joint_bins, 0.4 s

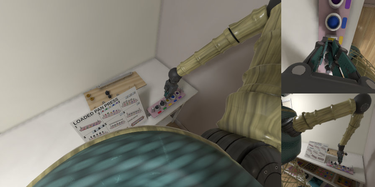R joints 125 50 8 121 -98 -34 -36, 539 -412 97, 1 0 -100, -100 -9 -1, 14. Torso joints 835. Base. Head -20 54. Camera 117 -27 854, 55 -20 -81, -34 -94 0

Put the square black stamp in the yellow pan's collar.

126 130 125 130 119 130 136 20 128 128 128 128 128 128
